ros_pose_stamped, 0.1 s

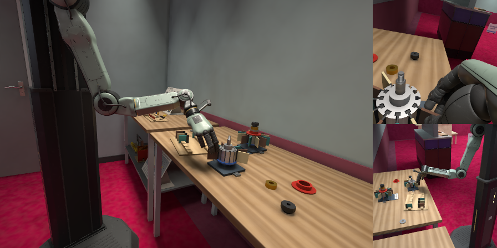R 525 375 90, 30 28 -91, 78 -62 7, 7, tips 19 43 149, 31 70 150, 8 70 150, -14 52 67. Base. Camera 923 -235 372, -66 71 -24, 73 69 6
pose: {position: {x: 0.5245, y: 0.3755, z: 0.0900}, orientation: {x: -0.877, y: -0.433, z: -0.199, w: 0.060}}
gripper: {position: 0.0072}
thumb: {thumb_x: 0.0190, thumb_y: 0.0433, thumb_z: 0.1487}
index: {index_x: 0.0310, index_y: 0.0696, index_z: 0.1500}
middle: {middle_x: 0.0078, middle_y: 0.0696, middle_z: 0.1499}
ring: {ring_x: -0.0143, ring_y: 0.0518, ring_z: 0.0674}
base: {forward: 0.0000, left: 0.0000, turn_left: 0.000}

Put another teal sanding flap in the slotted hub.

pose: {position: {x: 0.5243, y: 0.3756, z: 0.0903}, orientation: {x: -0.877, y: -0.433, z: -0.199, w: 0.060}}
gripper: {position: 0.0141}
thumb: {thumb_x: 0.0191, thumb_y: 0.0395, thumb_z: 0.1488}
index: {index_x: 0.0310, index_y: 0.0730, index_z: 0.1500}
middle: {middle_x: 0.0078, middle_y: 0.0729, middle_z: 0.1499}
ring: {ring_x: -0.0132, ring_y: 0.0486, ring_z: 0.0751}
base: {forward: -0.0002, left: 0.0000, turn_left: 0.000}
